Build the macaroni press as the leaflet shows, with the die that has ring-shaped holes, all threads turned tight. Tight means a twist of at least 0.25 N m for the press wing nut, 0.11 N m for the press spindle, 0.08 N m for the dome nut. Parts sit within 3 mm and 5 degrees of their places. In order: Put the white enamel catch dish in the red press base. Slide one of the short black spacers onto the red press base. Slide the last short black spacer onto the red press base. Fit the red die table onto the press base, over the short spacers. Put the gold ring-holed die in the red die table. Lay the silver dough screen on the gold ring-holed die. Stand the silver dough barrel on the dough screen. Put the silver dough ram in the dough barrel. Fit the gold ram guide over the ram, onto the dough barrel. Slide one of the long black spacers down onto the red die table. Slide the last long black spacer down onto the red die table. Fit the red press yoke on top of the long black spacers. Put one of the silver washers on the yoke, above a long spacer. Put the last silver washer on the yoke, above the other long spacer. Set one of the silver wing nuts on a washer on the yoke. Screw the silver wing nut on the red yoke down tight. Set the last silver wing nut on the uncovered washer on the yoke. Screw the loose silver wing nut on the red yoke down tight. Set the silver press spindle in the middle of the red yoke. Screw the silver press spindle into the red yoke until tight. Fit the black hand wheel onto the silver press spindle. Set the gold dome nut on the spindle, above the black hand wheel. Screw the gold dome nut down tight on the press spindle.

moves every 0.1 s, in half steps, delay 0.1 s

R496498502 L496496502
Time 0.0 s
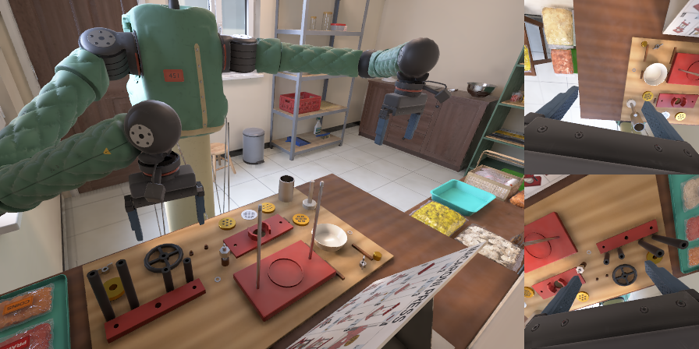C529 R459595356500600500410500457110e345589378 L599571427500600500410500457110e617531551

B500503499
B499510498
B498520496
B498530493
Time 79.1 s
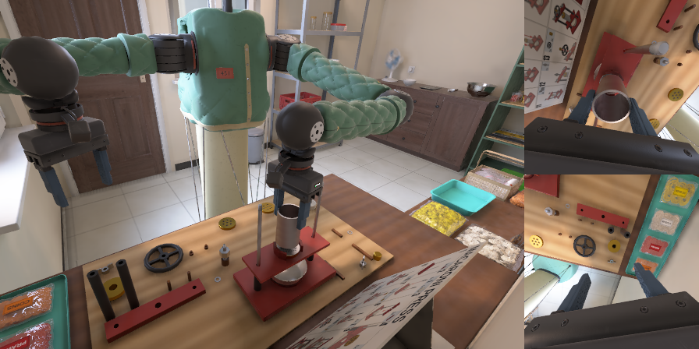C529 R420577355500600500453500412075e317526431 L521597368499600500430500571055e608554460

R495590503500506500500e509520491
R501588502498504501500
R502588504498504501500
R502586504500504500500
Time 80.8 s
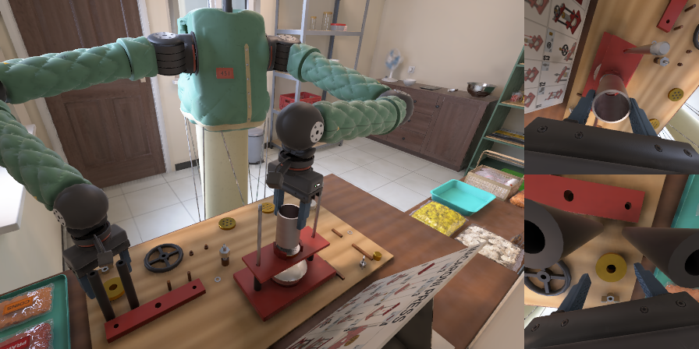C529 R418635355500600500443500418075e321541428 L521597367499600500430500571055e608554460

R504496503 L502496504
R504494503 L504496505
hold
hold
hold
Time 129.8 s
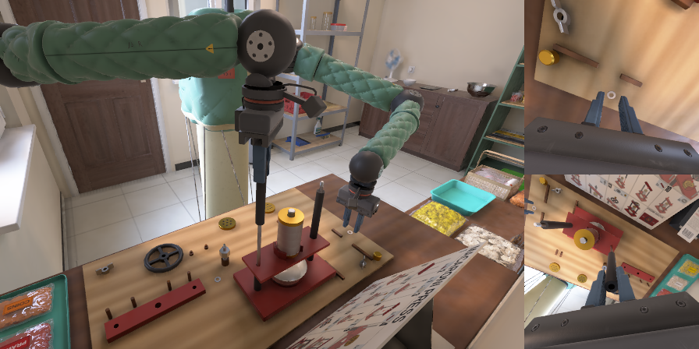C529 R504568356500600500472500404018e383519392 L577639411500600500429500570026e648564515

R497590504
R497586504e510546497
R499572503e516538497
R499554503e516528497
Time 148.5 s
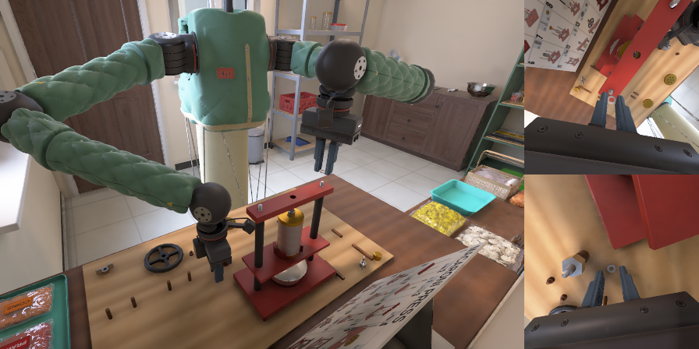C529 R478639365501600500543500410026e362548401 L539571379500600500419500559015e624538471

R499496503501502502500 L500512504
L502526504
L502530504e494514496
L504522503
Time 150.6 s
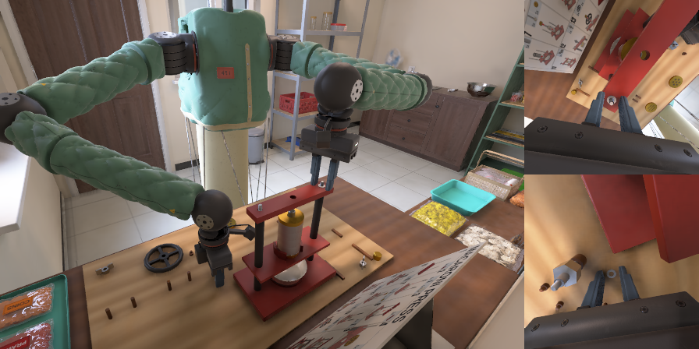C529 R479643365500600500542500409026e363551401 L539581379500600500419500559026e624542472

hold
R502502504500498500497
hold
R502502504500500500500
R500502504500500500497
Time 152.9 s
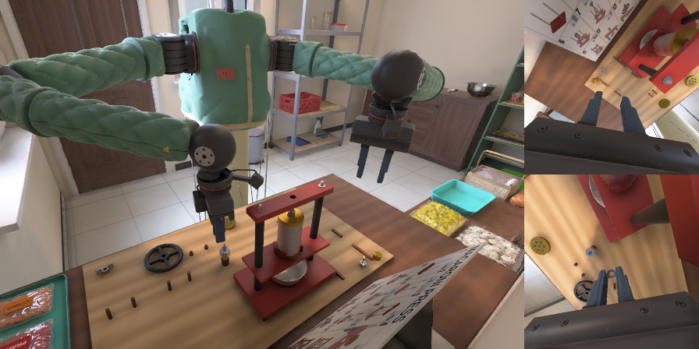C529 R482601363500600500534500406015e361533400 L568578378500600501412499548033e636540484

R515392499500508500500 L519582502499496498500
R519396498500508500500 L514584502499496498500
R535406490501508502500 L512584503
R552420484501508502500e566470475 L511586504498496501500
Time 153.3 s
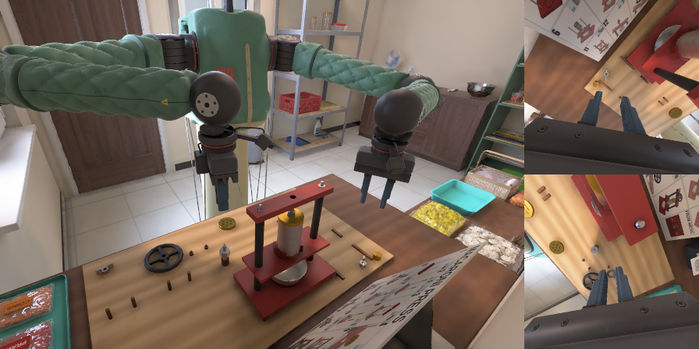C529 R487579362500600500528500404015e365525398 L572596378500600500411500545033e636548487

R570442479500506500500e582476471 L510586502
R575464477500504500500e591484471 L510584502500496500500
R566484479 L510586502e487540495
R546492484498502501500 L510580502500496500500e488534499
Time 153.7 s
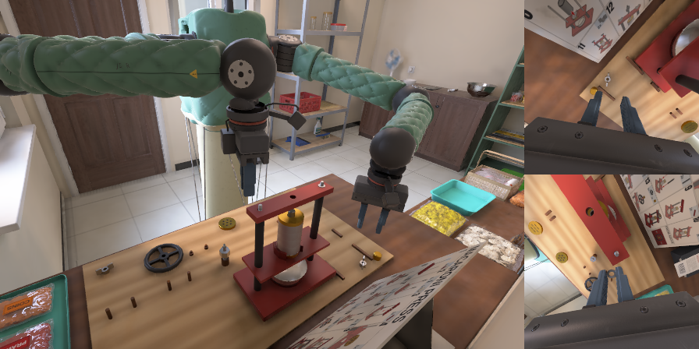C529 R501571357500600501525501403015e379520393 L574615378500600501410500543033e636556489

R523494493 L508582503
L506578504497496499503
R497496504499500498500 L505558502
L505538502
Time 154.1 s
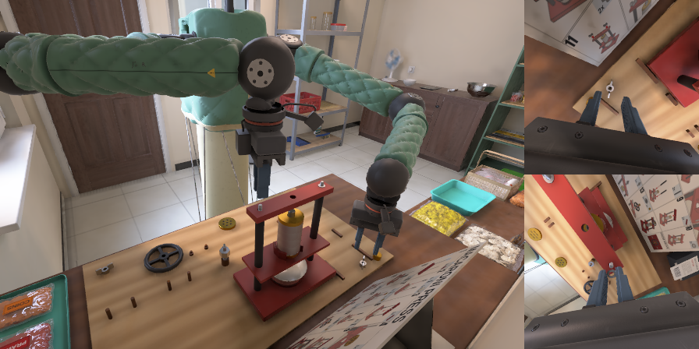C529 R504571356500600500524500403015e382520392 L576631378500600500409500541036e635563490

L501518502500500500500
L501506502
R501498502
hold
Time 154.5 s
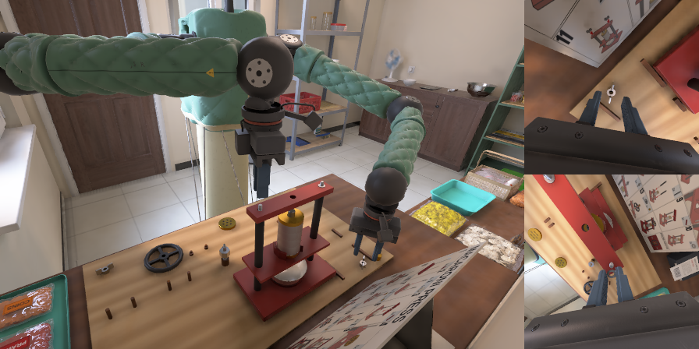C529 R504571356500600500525500403015e382520392 L576634378500600500409500541036e634564491

hold
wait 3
R496498502 L498496501
L496496500
hold
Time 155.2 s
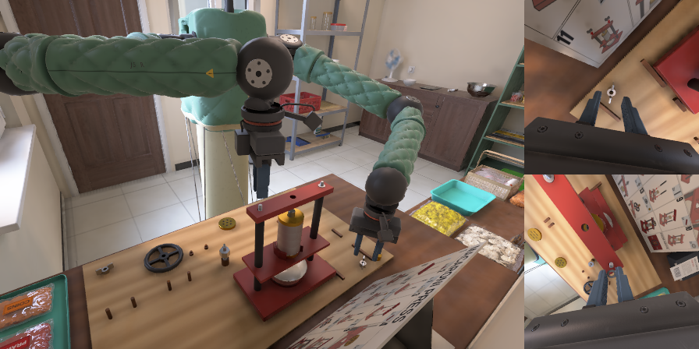C529 R504571356500600500524500403015e382520392 L576634378500600500409500541036e634564490

hold
hold
R502510504
R502524504
R502530504
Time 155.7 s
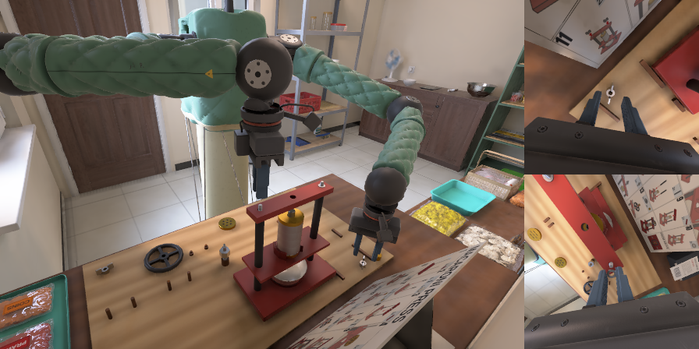C529 R504573356500600500525500403015e382521392 L575634378500600500409500541036e634564490

R501524502
R499520503
R499514503
hold
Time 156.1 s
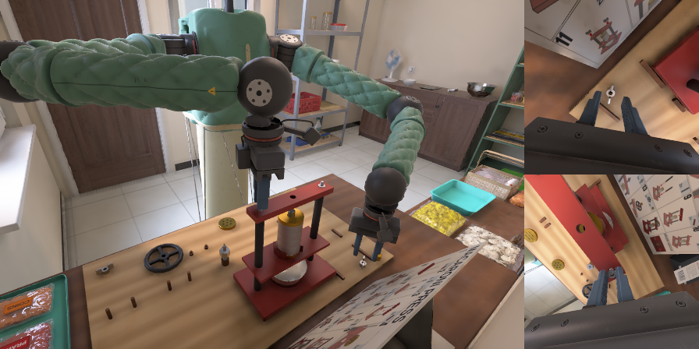C529 R504579356500600500525500403015e382524392 L575634378500600500409500541036e634564490

hold
hold
R499506503
R501512502
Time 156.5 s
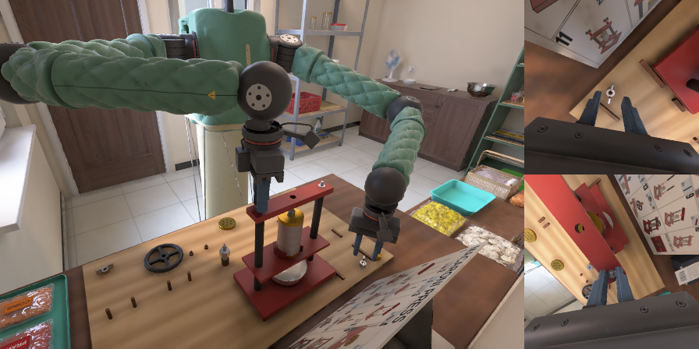C529 R504580356500600500525500403015e382524392 L575634378500600500409500541036e634564490

R501510502
hold
hold
R499502503500500500511 L502512504500490500500
L504526503500484500500
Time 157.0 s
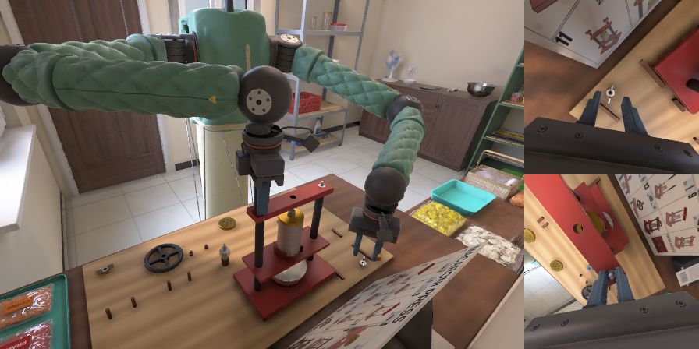C529 R504581356500600500525500403015e382525392 L575634378500600500408500540036e634565490

L501528502500488500500
L499524503
L499520503
L499518503
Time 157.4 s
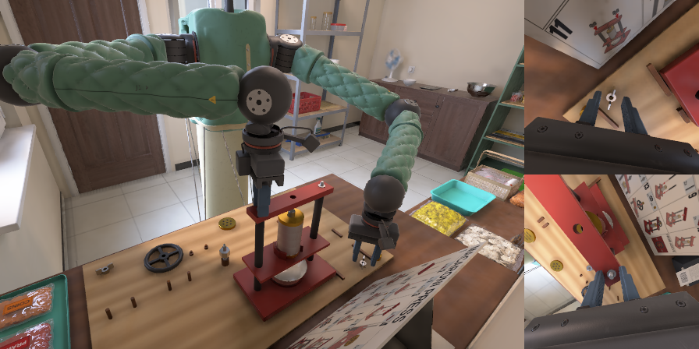C529 R504581356500600500525500403026e382525392 L576641378500600500406500533036e633568491

hold
L501502502
hold
hold
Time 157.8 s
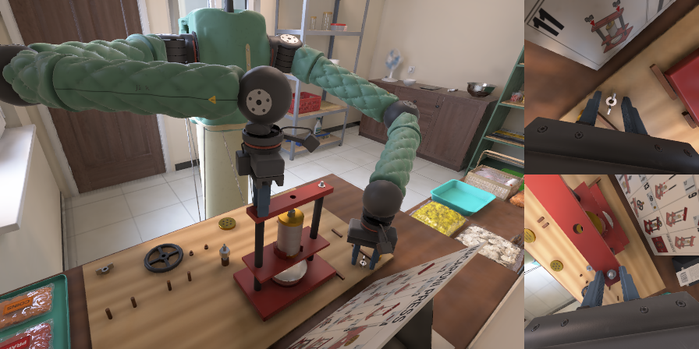C529 R504581356500600500525500403026e383525392 L576643378500600500406500533036e632569491

hold
L498496501500500500464
hold
hold
L499498503
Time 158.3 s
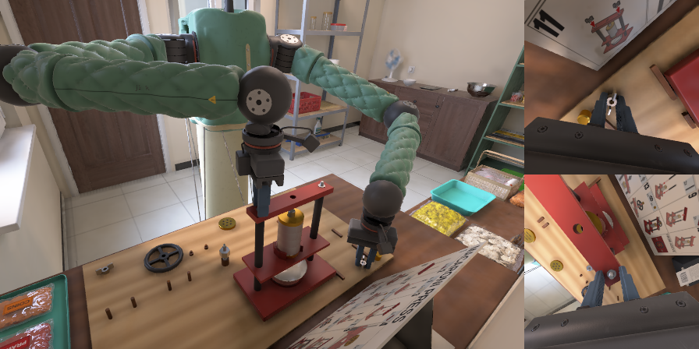C529 R504581356500600500525500403026e383525392 L576643378500600500406500533016e632569490

hold
hold
R499478503 L499474503e495492489
R495456503 L499450503e498480487
R466446499499498503500 L496422502e502468486
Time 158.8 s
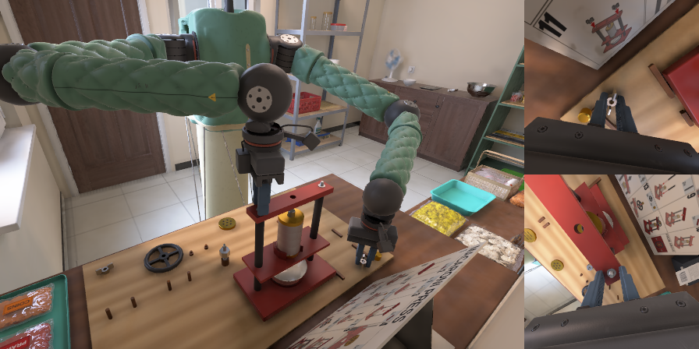C529 R504577356500600500525500403026e382523392 L576638378500600500406500533016e633566490

R433456495498496505503 L491408504500502500500
R409474491498496505500 L486398503500504500500
R396490488498496505504e439498521 L483396502500504500500e492486484
R390502485499494507500e434500523 L482394500500504500500e495458476
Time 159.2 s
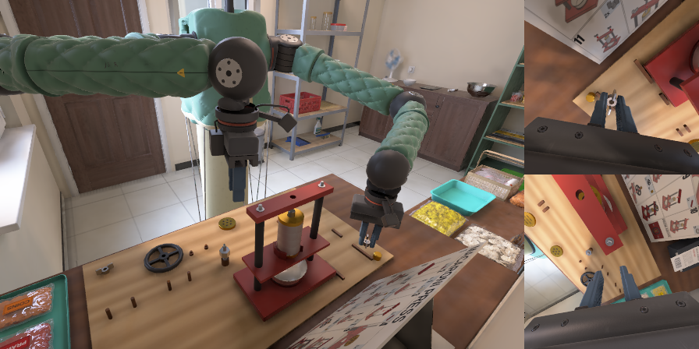C529 R487571354496600499527500404030e369520397 L574618378500600499406501535016e635559490

R395508486497494508500e441502524 L483398502502504499500
R401518488497496508500e443510524 L487394502502504499500
R406528490498496505500e443520525 L487396504501504502500
R416536492500496504500e456518524 L487394502501504502500
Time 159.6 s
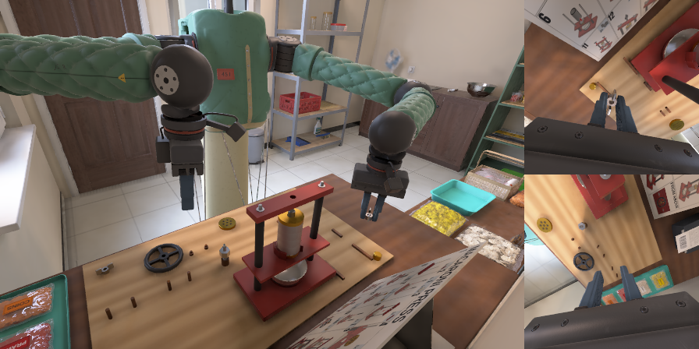C529 R466575350492600497531499405030e353521403 L570596378500600500407501538016e636547487

R421550494500498504500e460524519 L485402505500504500500
R431554491 L479400503500504500500
R436556491499498503503 L470398501500504500500
R438566497499498503500 L443434506502504499500
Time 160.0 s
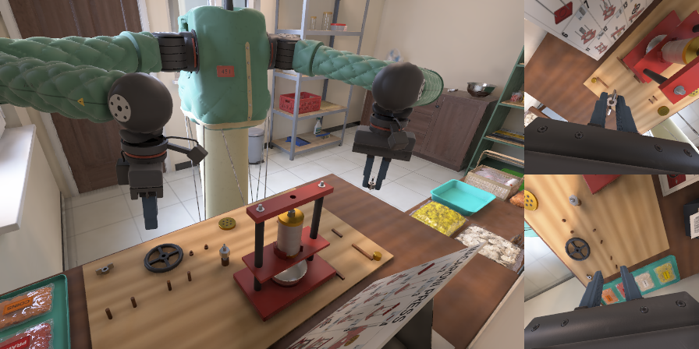C529 R450587348490599497533500405030e343525409 L565576379500600500409500540016e635538483

R439560494 L419456504500504500500
R439560494499498503500 L407480505500504500500
R439562494497498504500 L407492505500504500500
R440562496e484518512 L422498505
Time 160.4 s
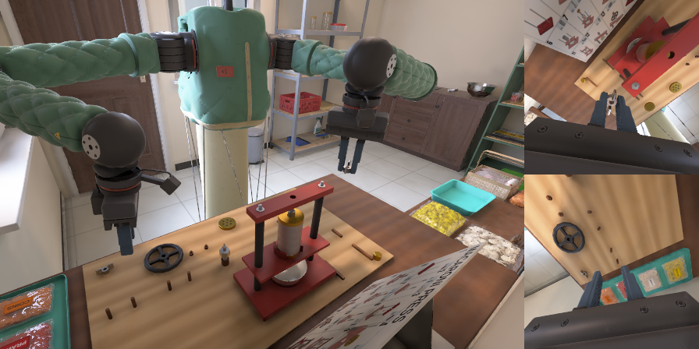C529 R436601347488599496534500406033e335530415 L547570379501600500410501543016e627537474

R442560495 L441498507e464504462
R442558495499498503500 L470498506
R439560494
R440560496
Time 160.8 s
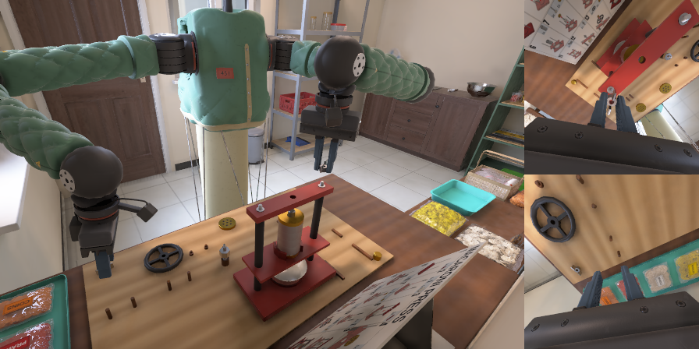C529 R424615345487599495535500406033e329533419 L539570379501600500410501543016e624537471

R439560494498498501500
R439562494499498503500 L501496502
R442558495
R456544497498500501500
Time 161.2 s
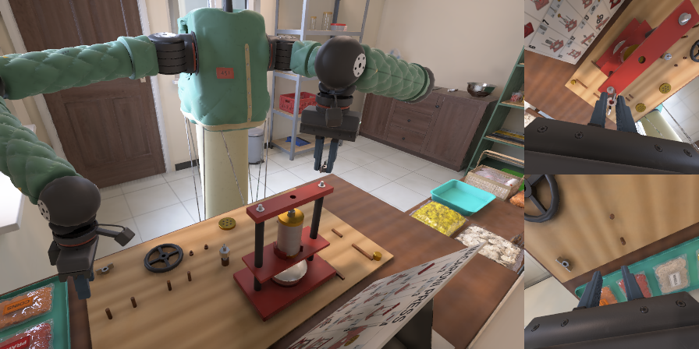C529 R411628343486599495535501406033e325537424 L539570379501600500410501543016e624537470

R468530498e502508499
R485512501
hold
R502496504
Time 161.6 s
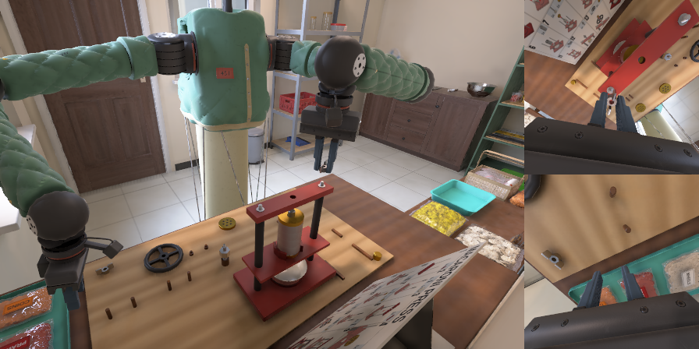C529 R407633343486599494535500406033e323537425 L539570379501600500410501543016e624537471

hold
hold
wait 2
R504496503 L502498504
hold
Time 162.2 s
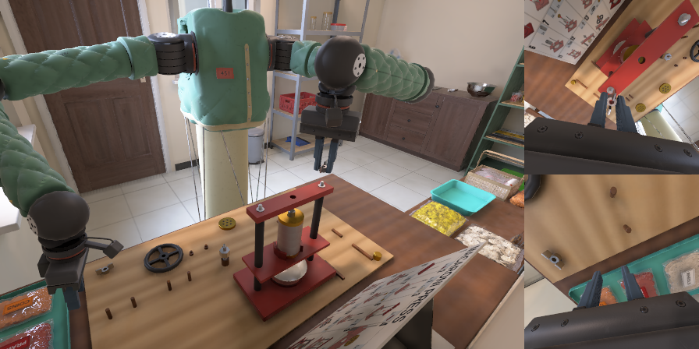C529 R407633343486599494535500406033e323537425 L539570379501600500410501543016e624537470

hold
L502496504
hold
L502504504
L503518505
L503528505
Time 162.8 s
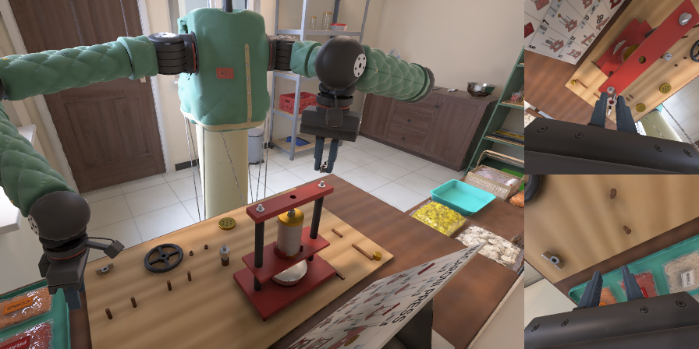C529 R407633343486599494535500406033e323537425 L539571379501600500410501543016e624538471

L503526505
L504522503
L504516503
L502510504
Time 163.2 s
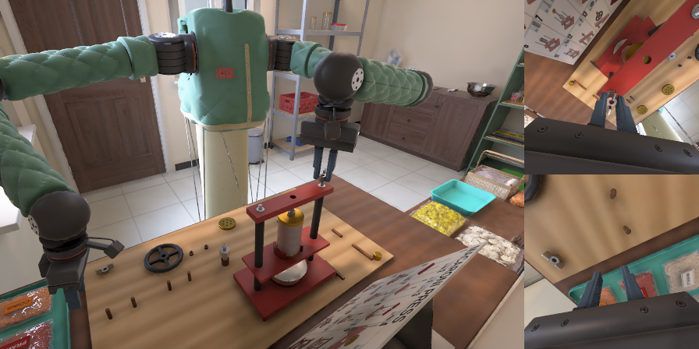C529 R407633343486599494535500406033e323537425 L539577380501600500410501543016e624541472

hold
hold
hold
L500500504
L500504504
